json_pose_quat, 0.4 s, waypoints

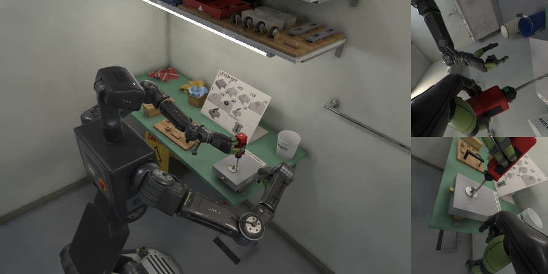R 537 -281 121, 1 0 -100, 44 90 1, 40, tips 15 9 125, 15 85 125, 6 44 74, -10 40 66, -21 39 59. L 548 -108 245, 94 -23 -24, 23 97 -1, 36, tips 16 -22 123, 23 -73 126, 5 -73 126, -10 -43 56, -22 -42 51. Base. Camera -289 -797 1147, 52 58 -63, 76 -65 4
{"right": {"position": [0.537, -0.281, 0.121], "rotation": [0.005, 0.228, 0.974, 0.003], "gripper": 0.040, "thumb": [0.015, 0.009, 0.125], "index": [0.015, 0.085, 0.125], "middle": [0.006, 0.044, 0.074], "ring": [-0.010, 0.040, 0.066], "little": [-0.021, 0.039, 0.059]}, "left": {"position": [0.548, -0.108, 0.245], "rotation": [0.613, 0.089, 0.781, -0.079], "gripper": 0.036, "thumb": [0.016, -0.022, 0.123], "index": [0.023, -0.073, 0.126], "middle": [0.005, -0.073, 0.126], "ring": [-0.010, -0.043, 0.056], "little": [-0.022, -0.042, 0.051]}, "base": [0.000, 0.000, 0.000]}

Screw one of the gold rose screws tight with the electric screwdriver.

{"right": {"position": [0.538, -0.281, 0.120], "gripper": 0.041, "thumb": [0.015, 0.008, 0.125]}, "left": {"position": [0.546, -0.111, 0.249], "rotation": [0.606, 0.079, 0.788, -0.073], "gripper": 0.021, "thumb": [0.020, -0.051, 0.116], "index": [0.021, -0.053, 0.120], "middle": [0.006, -0.054, 0.118]}}
